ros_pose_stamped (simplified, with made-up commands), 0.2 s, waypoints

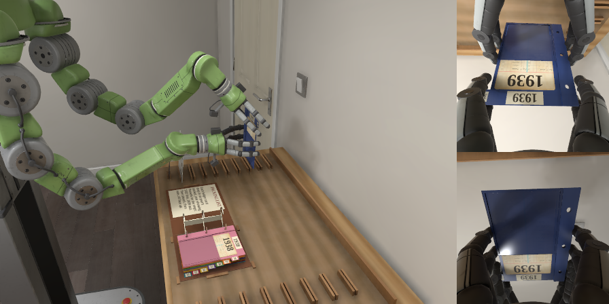R 687 0 234, 100 6 -4, -6 100 1, 121, tips 19 -69 147, 18 68 147, -18 68 147, -18 -68 147. L 704 0 304, 66 4 -75, -5 100 1, 126, tips 18 76 146, 18 -76 146, -18 -74 146, -18 74 146. Base. Camera 427 -989 719, 16 87 -46, 98 -19 -1
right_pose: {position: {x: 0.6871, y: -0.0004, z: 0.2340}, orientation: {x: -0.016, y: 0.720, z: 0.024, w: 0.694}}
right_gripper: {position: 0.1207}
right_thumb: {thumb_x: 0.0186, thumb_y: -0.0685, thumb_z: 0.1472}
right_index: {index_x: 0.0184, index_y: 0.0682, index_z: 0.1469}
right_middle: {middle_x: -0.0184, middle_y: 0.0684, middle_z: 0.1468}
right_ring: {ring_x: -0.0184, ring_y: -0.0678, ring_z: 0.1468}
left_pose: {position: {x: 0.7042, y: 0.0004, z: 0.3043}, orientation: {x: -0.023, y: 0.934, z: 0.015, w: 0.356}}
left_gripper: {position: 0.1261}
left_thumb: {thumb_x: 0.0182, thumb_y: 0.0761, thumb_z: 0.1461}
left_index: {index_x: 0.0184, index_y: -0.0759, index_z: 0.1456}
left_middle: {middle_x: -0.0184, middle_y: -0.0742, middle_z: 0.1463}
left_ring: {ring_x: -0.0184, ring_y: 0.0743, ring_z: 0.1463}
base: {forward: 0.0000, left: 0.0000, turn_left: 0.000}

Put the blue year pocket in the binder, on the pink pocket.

right_pose: {position: {x: 0.6851, y: -0.0049, z: 0.2270}, orientation: {x: -0.016, y: 0.724, z: 0.021, w: 0.689}}
right_gripper: {position: 0.1058}
right_thumb: {thumb_x: 0.0186, thumb_y: -0.0613, thumb_z: 0.1487}
right_index: {index_x: 0.0184, index_y: 0.0576, index_z: 0.1493}
right_middle: {middle_x: -0.0184, middle_y: 0.0578, middle_z: 0.1492}
right_ring: {ring_x: -0.0184, ring_y: -0.0571, ring_z: 0.1493}
left_pose: {position: {x: 0.6986, y: -0.0001, z: 0.3121}, orientation: {x: -0.024, y: 0.934, z: 0.013, w: 0.356}}
left_thumb: {thumb_x: 0.0182, thumb_y: 0.0759, thumb_z: 0.1461}
left_index: {index_x: 0.0184, index_y: -0.0756, index_z: 0.1458}
left_middle: {middle_x: -0.0184, middle_y: -0.0744, middle_z: 0.1465}
left_ring: {ring_x: -0.0184, ring_y: 0.0741, ring_z: 0.1465}
base: {forward: 0.0001, left: 0.0000, turn_left: 0.000}
